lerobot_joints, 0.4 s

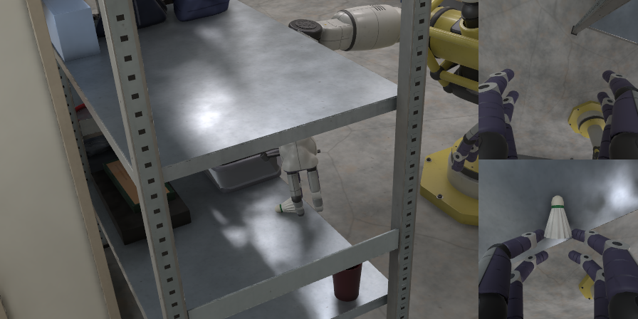R joints 123 9 -99 60 -72 88 -4, 926 -33 342, -11 8 -99, -59 -81 0, 59, tips 29 -42 235, 29 42 235, -29 39 234, -29 -39 234. L joints 156 55 -110 90 -67 104 -50, 772 526 630, 0 0 -100, 10 -99 0, 202, tips 29 117 235, 29 -117 235, -29 -117 235, -29 117 235. Torso joints 28. Camera 1918 1218 1445, -45 -74 -51, -83 56 -9
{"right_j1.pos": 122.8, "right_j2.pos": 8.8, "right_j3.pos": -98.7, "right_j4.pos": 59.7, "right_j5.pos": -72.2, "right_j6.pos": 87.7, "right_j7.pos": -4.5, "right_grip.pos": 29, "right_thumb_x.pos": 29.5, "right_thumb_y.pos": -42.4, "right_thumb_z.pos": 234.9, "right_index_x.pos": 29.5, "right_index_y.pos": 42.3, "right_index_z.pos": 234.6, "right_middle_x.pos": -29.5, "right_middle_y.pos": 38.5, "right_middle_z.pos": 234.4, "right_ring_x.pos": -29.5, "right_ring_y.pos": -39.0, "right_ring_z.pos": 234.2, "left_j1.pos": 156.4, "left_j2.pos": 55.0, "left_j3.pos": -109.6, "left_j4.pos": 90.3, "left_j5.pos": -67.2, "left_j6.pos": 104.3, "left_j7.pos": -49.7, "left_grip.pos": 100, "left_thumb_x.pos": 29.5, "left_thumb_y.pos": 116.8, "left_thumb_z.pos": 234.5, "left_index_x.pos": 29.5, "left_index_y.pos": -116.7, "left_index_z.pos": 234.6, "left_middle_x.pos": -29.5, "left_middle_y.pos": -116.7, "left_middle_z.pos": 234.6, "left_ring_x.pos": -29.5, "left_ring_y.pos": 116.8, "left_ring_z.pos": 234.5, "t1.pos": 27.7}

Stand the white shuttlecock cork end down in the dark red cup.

{"right_j1.pos": 121.3, "right_j2.pos": 6.3, "right_j3.pos": -95.4, "right_j4.pos": 49.5, "right_j5.pos": -66.3, "right_j6.pos": 90.7, "right_j7.pos": -1.5, "right_grip.pos": 22, "right_thumb_x.pos": 29.5, "right_thumb_y.pos": -36.4, "right_thumb_z.pos": 234.0, "right_index_x.pos": 29.5, "right_index_y.pos": 35.9, "right_index_z.pos": 233.3, "right_middle_x.pos": -29.5, "right_middle_y.pos": 34.5, "right_middle_z.pos": 233.4, "right_ring_x.pos": -29.5, "right_ring_y.pos": -35.0, "right_ring_z.pos": 233.2, "left_j1.pos": 156.4, "left_j2.pos": 55.0, "left_j3.pos": -109.6, "left_j4.pos": 90.3, "left_j5.pos": -67.2, "left_j6.pos": 104.3, "left_j7.pos": -49.7, "left_grip.pos": 100, "left_thumb_x.pos": 29.5, "left_thumb_y.pos": 116.8, "left_thumb_z.pos": 234.5, "left_index_x.pos": 29.5, "left_index_y.pos": -116.7, "left_index_z.pos": 234.6, "left_middle_x.pos": -29.5, "left_middle_y.pos": -116.7, "left_middle_z.pos": 234.6, "left_ring_x.pos": -29.5, "left_ring_y.pos": 116.8, "left_ring_z.pos": 234.5, "t1.pos": 27.7}
